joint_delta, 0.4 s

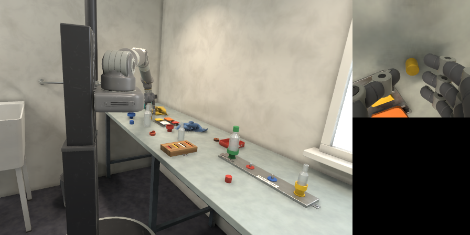R joints -70 78 4 41 -30 63 -19, 339 730 53, 15 7 -99, 17 98 10, 36, tips 0 -30 176, 30 28 178, 0 28 178, -30 28 178. Torso joints 860. Base. Camera 22 -997 482, 29 92 -25, 96 -28 7

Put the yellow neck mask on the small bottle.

R500535500468501494500470t500511500i500492500m500491500r500492500
